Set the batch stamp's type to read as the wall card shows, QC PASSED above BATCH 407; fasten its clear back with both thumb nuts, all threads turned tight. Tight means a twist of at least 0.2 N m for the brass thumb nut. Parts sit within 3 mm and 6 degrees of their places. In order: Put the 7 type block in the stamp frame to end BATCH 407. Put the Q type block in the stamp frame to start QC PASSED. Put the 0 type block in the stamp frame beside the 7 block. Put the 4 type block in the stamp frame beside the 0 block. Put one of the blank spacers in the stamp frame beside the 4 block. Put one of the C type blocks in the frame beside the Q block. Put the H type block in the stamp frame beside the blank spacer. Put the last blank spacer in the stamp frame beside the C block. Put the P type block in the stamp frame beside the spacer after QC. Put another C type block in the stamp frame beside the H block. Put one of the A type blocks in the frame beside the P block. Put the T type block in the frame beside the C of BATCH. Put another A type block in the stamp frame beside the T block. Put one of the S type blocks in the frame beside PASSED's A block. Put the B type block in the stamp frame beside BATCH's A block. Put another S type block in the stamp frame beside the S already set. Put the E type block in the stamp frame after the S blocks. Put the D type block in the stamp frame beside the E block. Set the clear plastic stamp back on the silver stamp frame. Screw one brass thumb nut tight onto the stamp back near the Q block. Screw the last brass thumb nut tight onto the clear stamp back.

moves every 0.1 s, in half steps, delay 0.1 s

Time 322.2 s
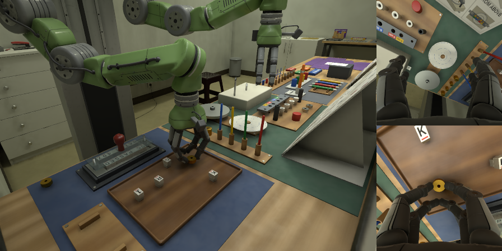C527 R499587372500600500409500459019t518482647i518517647m482505643r482494643e426528395 L562547422500600500474500403126t518574647i518426647m482426647r482574647e496506455

Rt500511496i500483494m500497499r500503499
R498498502t500509497i500486495m500499500r500501500
R498496502t500508497i500488496m500502501r500499501
R498484500t500507497i500489496r500498500
R496470500t500506498i500491497m500503501r500497501
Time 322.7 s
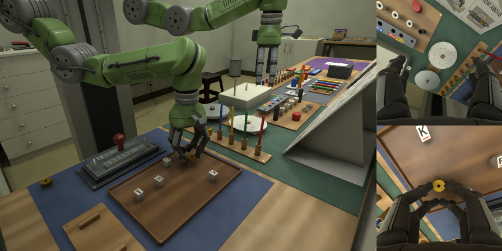C527 R499586372500600500409500459020t518482647i518517647m482507644r482492644e426528395 L562547422500600500474500403126t518574647i518426647m482426647r482574647e496506455

R496456500
R494448502500496500500t500509497i500487495m500498499r500502499
R482450507500484500500t500511496i500485495m500496498r500504498e492498502
R461464517500468500500r500504498e474508509
R431482532500440502500m500497499r500503499
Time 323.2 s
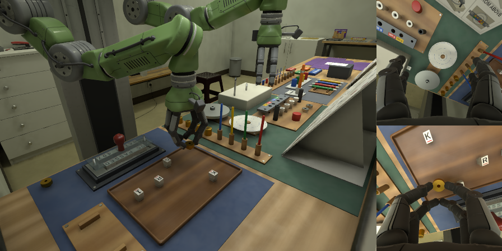C527 R497576373500600500412500452019t518482647i518517647m482507643r482492643e425527395 L562547422500600500474500403126t518574647i518426647m482426647r482574647e496506455

R405494543500416502500i500485494
R388500548500400502500
R384500548502394502500
R392500544502398502500t500510496i500486495m500498499r500502499
R409502539500410502500m500499499
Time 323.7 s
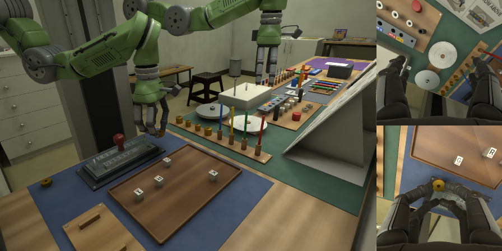C527 R472574384500600500472500404019t518482647i518517647m482506643r482493643e403530403 L562547422500600500474500403126t518574647i518426647m482426647r482574647e496506455

R439504526500436502500
R463504517502462502500
R486506508t500512495i500483493m500495498r500504498
R494508502500496500500i500482493m500494498r500505498
R498508500t500513496
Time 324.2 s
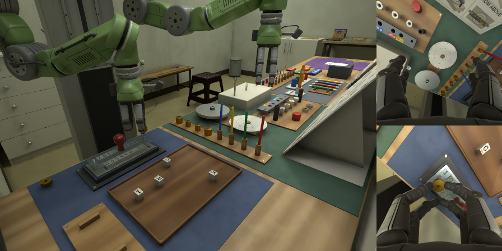C527 R461575389500600500512500401019t518482647i518517647m482506643r482493643e388528407 L562547422500600500474500403126t518574647i518426647m482426647r482574647e496506455

R498506502t500513495i500480492m500494497r500506497
R498504502i500481492
Rt500512495i500482493m500496498r500505498
Rt500511496i500483494m500497499r500504499
Ri500484494r500503499
R498500500
R498502500m500497499
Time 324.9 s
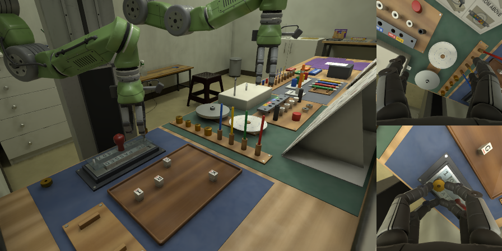C527 R461576389500600500512500401019t518482647i518517647m482506643r482493643e388529407 L562547422500600500474500403126t518574647i518426647m482426647r482574647e496506455

R498504500t500510496i500485494m500498499r500502499
R498506500
R498508500
R498510500
R498510502t500511496i500484494m500497498r500503498
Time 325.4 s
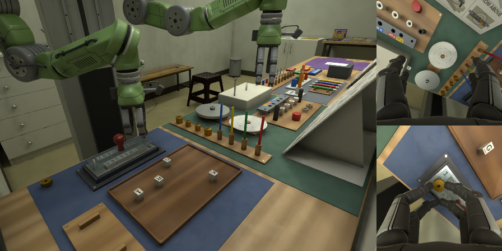C527 R461578389500600500512500401019t518482647i518517647m482506643r482493643e388529407 L562547422500600500474500403126t518574647i518426647m482426647r482574647e496506455

R498508502m500496498r500504498
R498504500i500483493
R498502500t500513495i500482493m500495498r500505498
hold
Ri500482493m500494498r500506498
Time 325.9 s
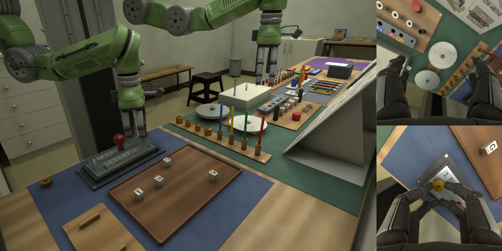C527 R461580389500600500512500401019t518482647i518517647m482506643r482493643e387530407 L562547422500600500474500403126t518574647i518426647m482426647r482574647e496506455

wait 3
R498500504500520500500t500512496i500484494m500497498r500503498
R498500508500544500500t500511496i500485494
R500500512500578500500m500498499r500502499
R503500516500604500500m500497499r500503499
R507500516500620500500t500513495i500483493m500495498r500505498
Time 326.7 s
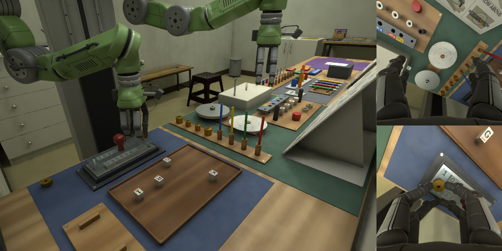C527 R461580390500600500483500402019t518482647i518517647m482506643r482493643e387531407 L562547422500600500474500403126t518574647i518426647m482426647r482574647e496506455

R509500516500624500500i500482493
R514500512500624500500e512498496 Le500502500
R516500509500624500500
R516500505500624500500
R516500501500624500500
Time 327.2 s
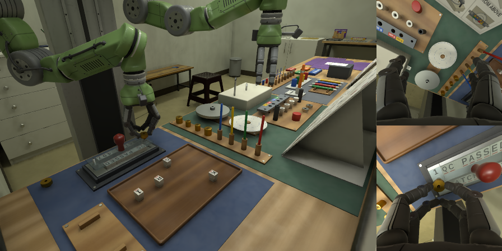C527 R464580393500600500405500469019t518482647i518517647m482506643r482493643e390532406 L562547422500600500474500403126t518574647i518426647m482426647r482574647e496506455

R516500497500624500500
R516500493500624500500
R512500488498624500500
R510500486498624500500
R507500484500624498500
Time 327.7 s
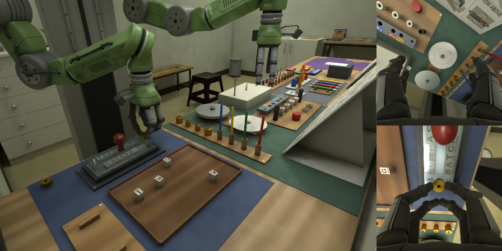C527 R469580392499600500429499570019t518482647i518517647m482506643r482493643e395534405 L562547422500600500474500403126t518574647i518426647m482426647r482574647e496506455

R503500482500624498500
R499500482500624500500
R495500482500624500500
R491500482500624500500
R487500484500622500500
